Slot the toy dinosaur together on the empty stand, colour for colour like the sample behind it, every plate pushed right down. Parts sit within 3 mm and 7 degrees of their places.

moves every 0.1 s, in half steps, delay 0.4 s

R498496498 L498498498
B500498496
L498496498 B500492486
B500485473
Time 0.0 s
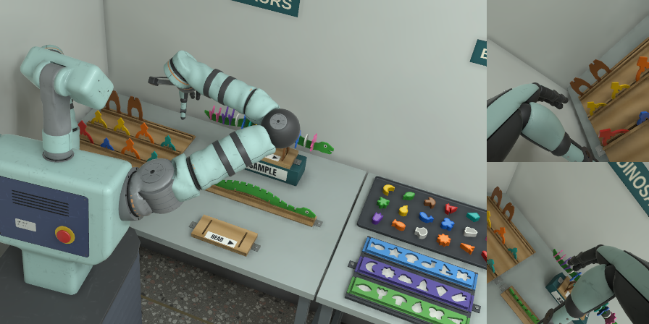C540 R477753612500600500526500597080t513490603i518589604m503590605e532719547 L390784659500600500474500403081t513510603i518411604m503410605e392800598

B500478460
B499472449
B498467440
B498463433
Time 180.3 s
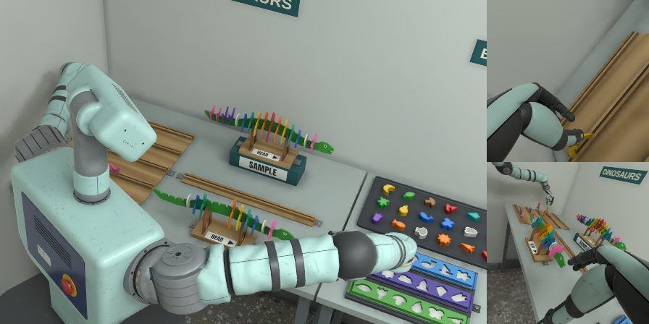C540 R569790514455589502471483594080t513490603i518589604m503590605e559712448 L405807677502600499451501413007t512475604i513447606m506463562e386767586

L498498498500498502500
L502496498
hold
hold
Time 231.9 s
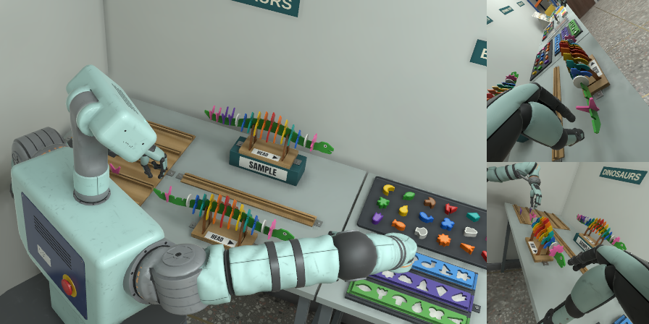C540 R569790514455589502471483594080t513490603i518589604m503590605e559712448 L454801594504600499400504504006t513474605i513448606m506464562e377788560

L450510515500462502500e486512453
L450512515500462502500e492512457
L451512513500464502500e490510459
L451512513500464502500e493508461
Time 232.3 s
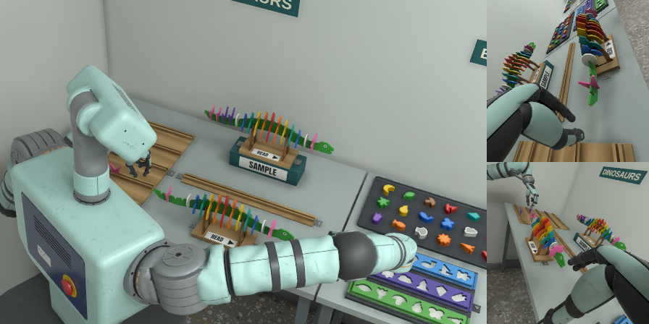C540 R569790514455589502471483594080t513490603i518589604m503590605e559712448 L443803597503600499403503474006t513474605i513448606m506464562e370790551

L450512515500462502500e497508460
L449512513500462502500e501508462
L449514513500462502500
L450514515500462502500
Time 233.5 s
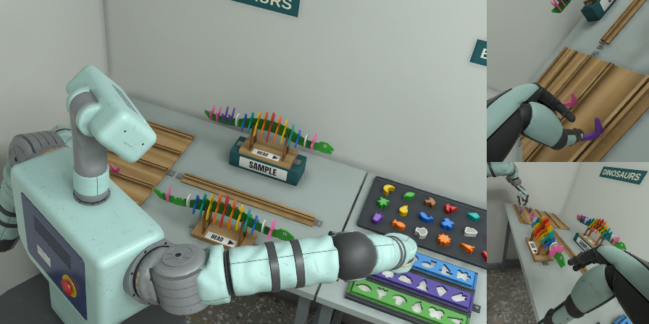C540 R569790514455589502471483594080t513490603i518589604m503590605e559713448 L411814607501600499456500410006t513474605i513448606m506464562e368795526

L500498500
hold
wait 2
L498504498500500502500
L498510498502500502500t500497500i500503500
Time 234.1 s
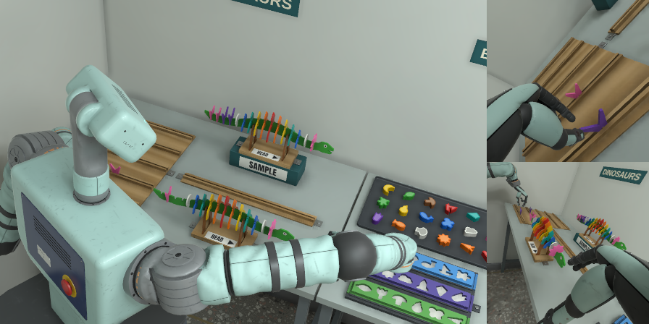C540 R569790514455589502471483594080t513490603i518589604m503590605e559713448 L408815607501600499462500408006t513474605i513448606m506464562e369795524

L500518500t500495499i500506499
L500524500t500497500i500502500
L498522498e511506490
L498516498i500499500
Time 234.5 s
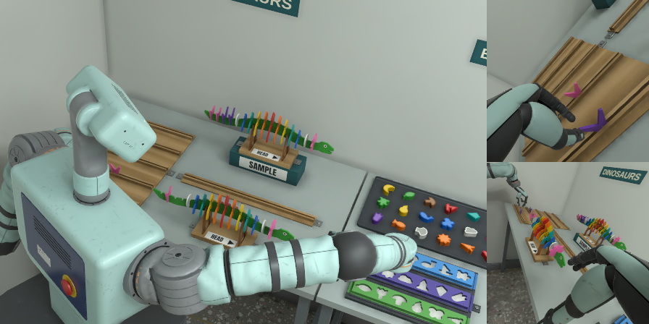C540 R569790514455589502471483594080t513490603i518589604m503590605e559713448 L408816607500600500462500408006t513474605i513448606m506464562e369795524

L500508498
hold
hold
Lt500496500i500503500
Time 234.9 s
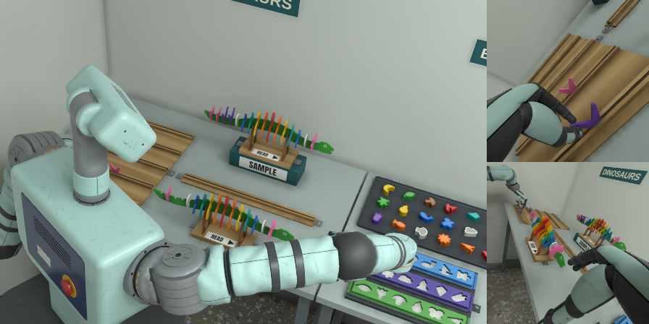C540 R569790514455589502471483594080t513490603i518589604m503590605e559713448 L408821608500600500462500408001t513471605i513451606m506464562e370796522

Lt500494500i500505500
hold
Lt500494500i501505500
Lt501496498i501504498
Lt501494497i501506497m500500498
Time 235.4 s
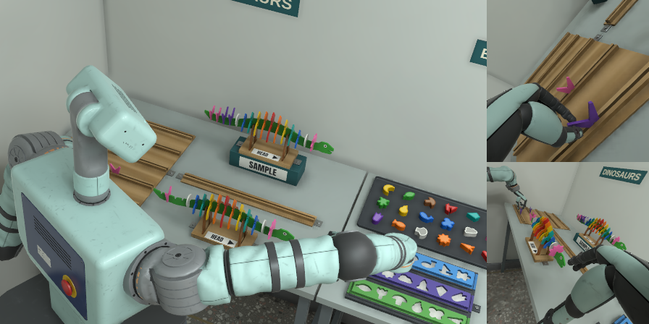C540 R569790514455589502471483594080t513490603i518589604m503590605e559713448 L408822607500600500461500408001t513471605i513451605m506464562e371796521

Lm500500497
hold
Lm500500497
hold
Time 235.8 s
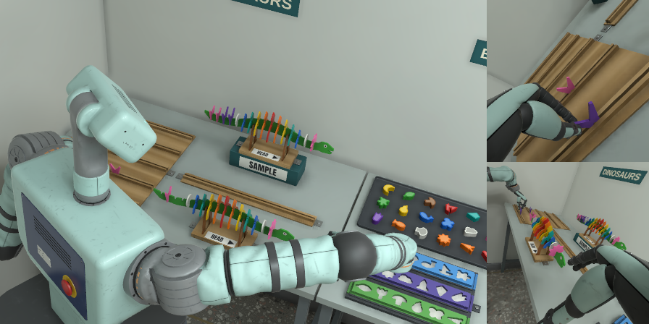C540 R569790514455589502471483594080t513490603i518589604m503590605e559713448 L408822607500600500462500408000t513467605i514454606m506464562e371796521

hold
L498482500t500495499m500499498
L500468500
L506466497500506500500
L513466494500512500500
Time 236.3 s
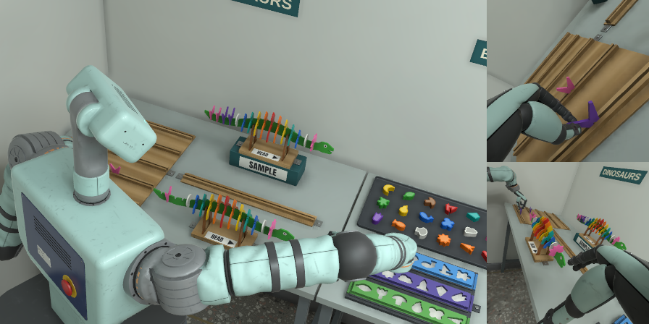C540 R569790514455589502471483594080t513490603i518589604m503590605e559713448 L408822607500600500462500408000t513467604i514454605m506464558e371796521

L527464490500520500500
L541462487500530500500
L548462483498536500500
L550462483498538500500
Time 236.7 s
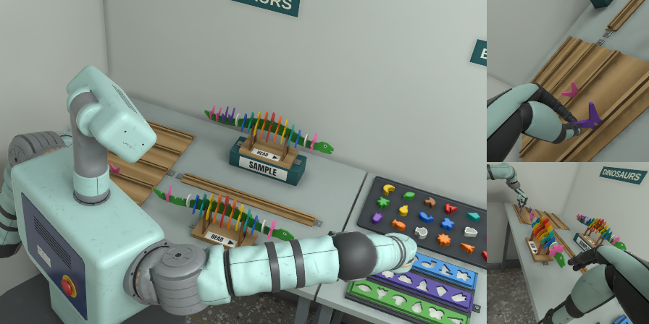C540 R569790514455589502471483594080t513490603i518589604m503590605e559713448 L409817607500600500460500408000t513467605i514454605m506463556e370796523

L552464483500538498500e500492544
L552466483500538498500e504492544
L552468483500538498500e503488550
L550468483500538498500e505486554
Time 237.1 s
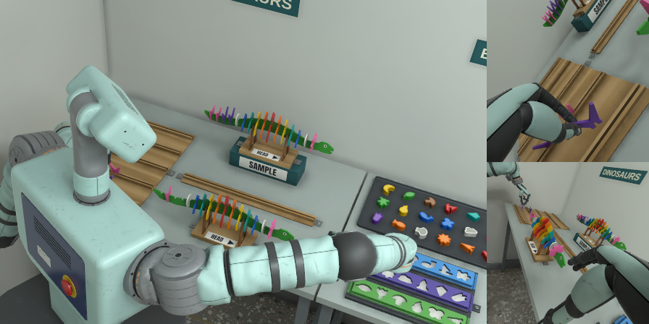C540 R569790514455589502471483594080t513490603i518589604m503590605e559713448 L418809605499600500442500419000t512467605i514454605m506463556e367794530

L550470483498538500500e509486555
L552472483498538498500
L552474483500538498500
L552474483500538498500
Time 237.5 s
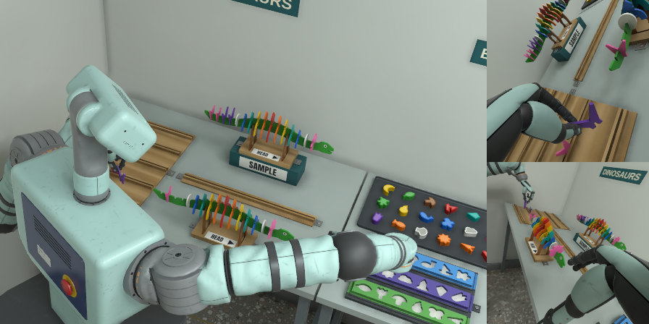C540 R569790514455589502471483594080t513490603i518589604m503590605e559712448 L430802601500600500421500439000t512467605i514454605m506463556e367792541

L550474483500538498500
L550478483500538498500e535488550
L552482483500538498500e542490545
L552484483498538500500e544488543
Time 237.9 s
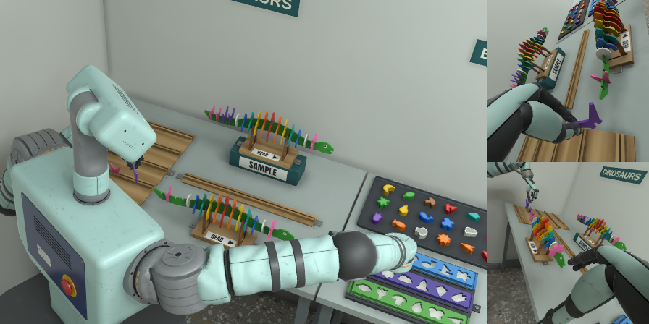C540 R569790514455589502471483594080t513490603i518589604m503590605e559712448 L442797598500600500406500465000t512467605i514454605m506463556e369789553

L552486483498538500500e545490538
L550494483500538498500
L550502481500536498500
L546512484500534498500
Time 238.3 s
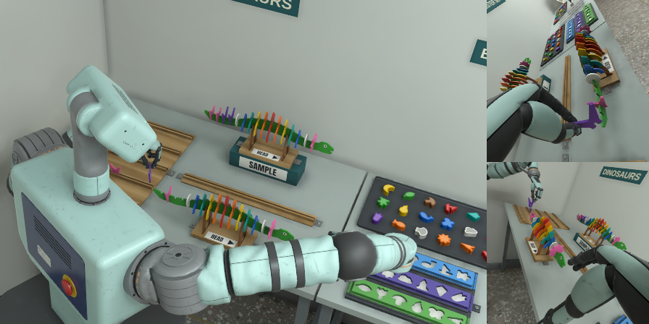C540 R569790514455589502471483594080t513490603i518589604m503590605e559712448 L453792594500600500400500494000t512467605i514454605m506463556e376785564

L537526487500528498500
L525534489500520500500e535518487
L513530494500510500500
L504524497t502494498i501505499
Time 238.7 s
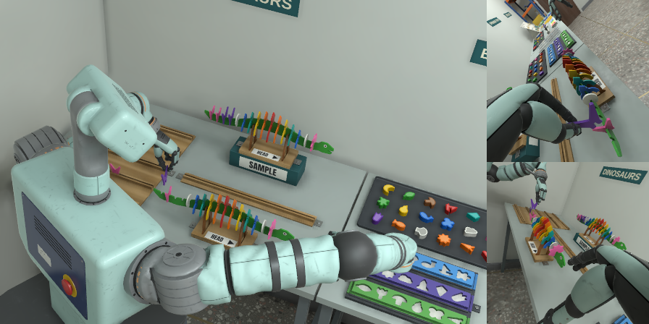C540 R569790514455589502471483594080t513490603i518589604m503590605e559712448 L465792591500600499403500523000t512467605i514454605m506463556e386783571

L498514498
L498502498
hold
hold
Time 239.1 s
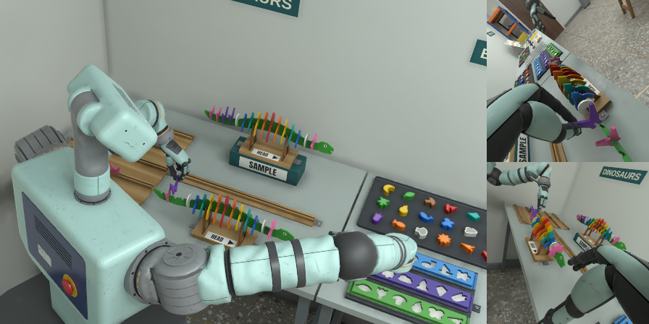C540 R569790514455589502471483594080t513490603i518589604m503590605e559712448 L472799589500600498408501538000t512467605i514454605m506463556e393786570

hold
L496500501499498492500
L496504501498498486500
L496510501499498490500
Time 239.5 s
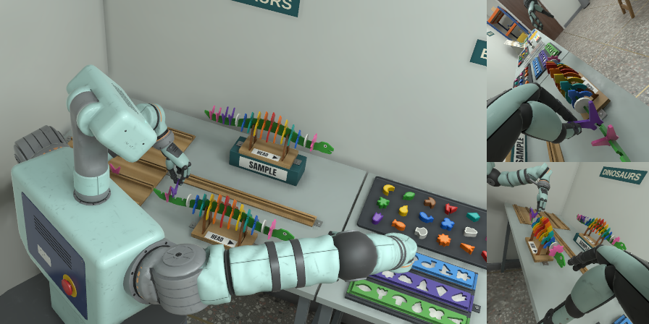C540 R569790514455589502471483594080t513490603i518589604m503590605e559712448 L472801589500600498408501538000t513466604i514454606m506463556e393787569

L498514498
L498514498
L498512500t500496499
L498508500
